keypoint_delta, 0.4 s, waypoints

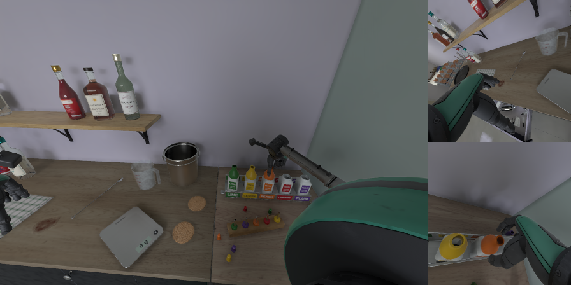R 281 478 588, 0 100 0, 54 0 84, 59, tips 15 10 125, 24 84 125, 6 84 125, -10 40 62, -21 39 58. L -500 334 251, 0 100 0, 58 0 -81, 96, tips 15 12 123, 21 -106 124, 4 -106 125, -13 -107 122, -28 -104 102. Base. Head -36 29. Camera 656, 0 49 87, 100 0 0

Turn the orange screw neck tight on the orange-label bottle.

R502502501563501485432501513t500499500i500500500m500500500r500499503l501499502 L500500500 B500500500
